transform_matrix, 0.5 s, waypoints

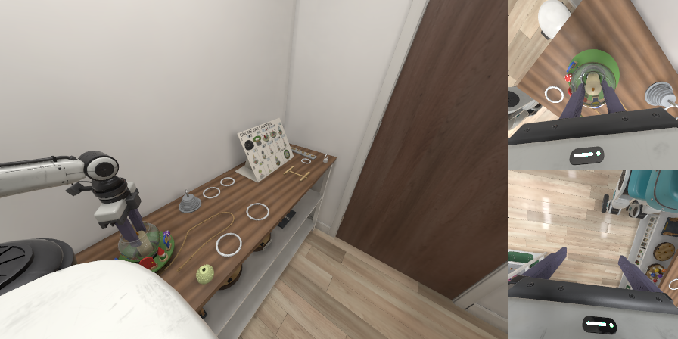R 295 -304 376, 0 0 -100, 0 100 0, 128. L 166 560 127, 0 0 -100, 59 81 0, 42. Base. Head 40 32. Camera 139 58 589, 65 55 -53, 64 -77 0
right matrix: -1.000 0.001 0.000 0.295 0.001 1.000 0.001 -0.304 0.000 0.001 -1.000 0.376; gripper: 0.128
left matrix: -0.808 0.589 0.002 0.166 0.589 0.808 0.000 0.560 -0.001 0.001 -1.000 0.127; gripper: 0.042
base: 0.000 0.000 0.000
head: 0.698 0.559

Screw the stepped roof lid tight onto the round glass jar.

left matrix: -0.808 0.589 0.004 0.190 0.589 0.808 0.002 0.578 -0.002 0.004 -1.000 0.181; gripper: 0.071
head: 0.697 0.559
